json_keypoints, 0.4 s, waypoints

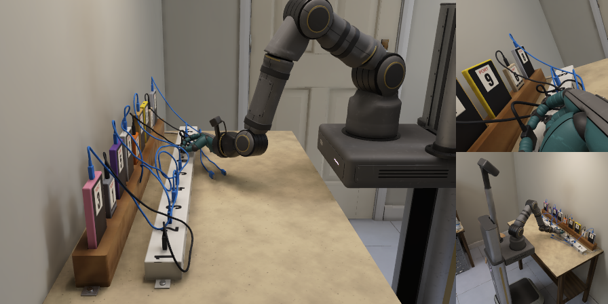R 563 -10 882, 94 -2 -33, -2 -100 0, 5, tips 15 26 90, 18 50 92, 6 38 53. Base. Camera 473 1068 1243, -3 -94 -33, -100 3 1
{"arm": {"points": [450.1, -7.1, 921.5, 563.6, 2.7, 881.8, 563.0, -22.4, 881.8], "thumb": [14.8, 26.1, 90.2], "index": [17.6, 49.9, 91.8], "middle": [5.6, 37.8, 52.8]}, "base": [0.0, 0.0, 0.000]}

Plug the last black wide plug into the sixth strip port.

{"arm": {"points": [450.8, -3.8, 925.6, 562.8, 0.5, 881.6, 561.2, -19.4, 880.3], "thumb": [15.9, 36.9, 85.3], "index": [17.6, 39.2, 85.6], "middle": [5.6, 36.8, 53.5]}, "base": [0.0, -0.2, 0.000]}
